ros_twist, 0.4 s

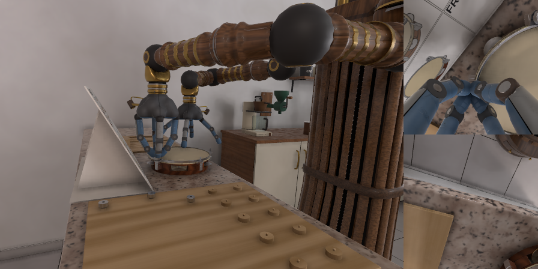R 496 -342 910, 2 3 -100, 45 89 4, 195, tips 0 -137 159, 138 0 162, -1 138 161, -138 0 162. L 700 -70 944, 0 0 -100, -11 -99 0, 3, tips 0 11 178, 11 0 178, 0 -12 178, -12 0 178. Base. Camera 864 655 1121, -39 -91 -16, -92 39 3

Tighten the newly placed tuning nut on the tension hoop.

right_twist: {linear: {x: -0.001, y: 0.000, z: 0.000}, angular: {x: 0.00, y: 0.00, z: 0.00}}
right_gripper: {position: 0.195}
right_thumb: {thumb_x: 0.000, thumb_y: 0.000, thumb_z: 0.000}
right_index: {index_x: 0.000, index_y: 0.000, index_z: 0.000}
right_middle: {middle_x: 0.000, middle_y: 0.000, middle_z: 0.000}
right_ring: {ring_x: 0.000, ring_y: 0.000, ring_z: 0.000}
left_twist: {linear: {x: 0.000, y: -0.001, z: -0.003}, angular: {x: -0.01, y: -0.01, z: -1.65}}
left_gripper: {position: 0.000}
left_thumb: {thumb_x: 0.000, thumb_y: -0.007, thumb_z: -0.005}
left_index: {index_x: -0.014, index_y: -0.002, index_z: -0.009}
left_middle: {middle_x: 0.000, middle_y: 0.011, middle_z: -0.008}
left_ring: {ring_x: 0.013, ring_y: 0.001, ring_z: -0.009}
cmd_vel: {linear: {x: 0.000, y: 0.000}, angular: {z: 0.000}}
